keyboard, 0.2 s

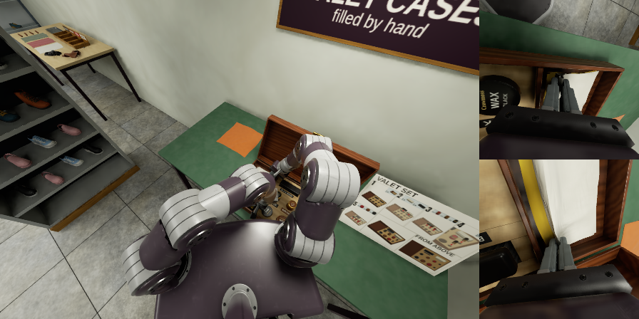R 190 832 470, -26 94 21, -75 -34 57, 8. L 64 833 302, -26 94 21, -75 -34 57, 9. Base. Head -8 55. Camera 1672, 0 82 57, 100 0 0

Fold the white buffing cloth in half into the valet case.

R> x3 L> f1 x4
